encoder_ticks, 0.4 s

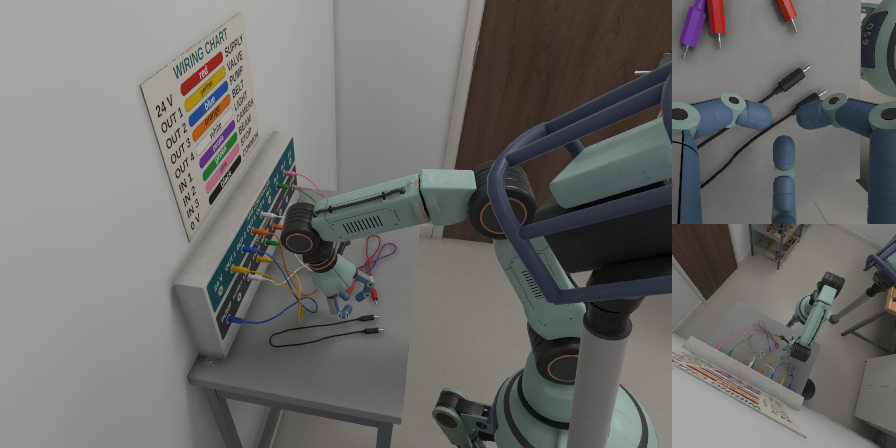R joints -17 12 88 -10 89 -135, 397 84 67, -31 -22 -92, -88 44 19, 22, tips 0 -19 133, 17 9 132, -16 10 132. Torso joints 89. Base. Camera 131 664 829, 35 -68 -64, -89 -45 -2
1849,2186,3052,1930,3062,511,22,0,-19,133,17,9,132,-16,10,132,89,0,0,2048

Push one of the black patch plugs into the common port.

1852,2182,3089,1928,3028,512,22,0,-20,132,16,10,133,-17,9,133,89,0,0,2048
